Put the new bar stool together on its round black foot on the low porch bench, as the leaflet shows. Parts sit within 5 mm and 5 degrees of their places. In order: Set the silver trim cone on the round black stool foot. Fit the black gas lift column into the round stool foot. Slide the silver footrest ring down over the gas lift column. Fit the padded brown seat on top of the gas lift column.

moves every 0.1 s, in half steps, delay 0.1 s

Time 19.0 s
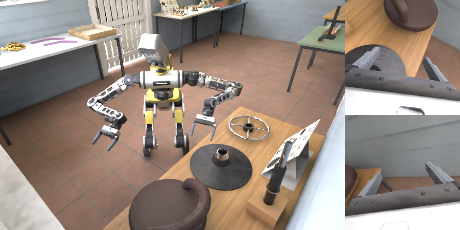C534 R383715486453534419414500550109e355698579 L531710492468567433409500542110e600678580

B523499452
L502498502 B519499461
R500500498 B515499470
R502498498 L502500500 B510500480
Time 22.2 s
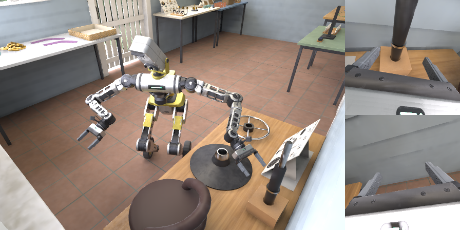C534 R359715492438534429425500566109e350698589 L599716437548539421414500448110e592679548

L515500496
L502500498500498500500
L500500500
hold
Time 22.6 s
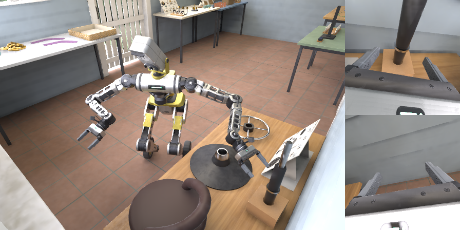C534 R359715492438534429425500566109e350698589 L603716436552537423417500444110e591681547

hold
L507502491
L515504478
L526506459
L539508443
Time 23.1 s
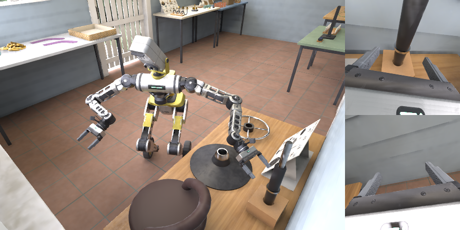C534 R359715492438534429425500566109e350698589 L605717433552538423417500444110e590682545

L539510441
L536508447
L531506454
L526504461
